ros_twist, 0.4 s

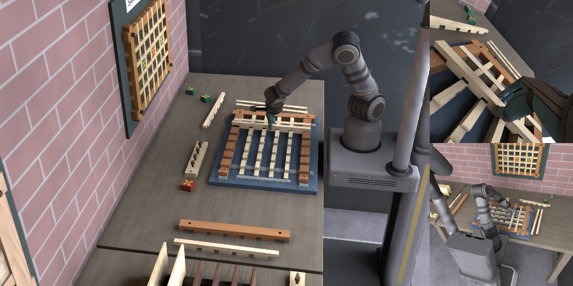R 399 -86 37, 1 0 -100, 1 -100 0, 8, tips 13 30 104, 17 51 105, 4 51 105. Base. Camera 275 1659 1072, 17 -83 -54, -98 -18 -2

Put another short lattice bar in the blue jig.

twist: {linear: {x: -0.001, y: 0.000, z: -0.025}, angular: {x: 0.00, y: 0.00, z: 0.00}}
gripper: {position: 0.000}
thumb: {thumb_x: 0.000, thumb_y: 0.000, thumb_z: 0.000}
index: {index_x: 0.000, index_y: 0.000, index_z: 0.000}
middle: {middle_x: 0.000, middle_y: 0.000, middle_z: 0.000}
cmd_vel: {linear: {x: 0.000, y: 0.000}, angular: {z: 0.000}}
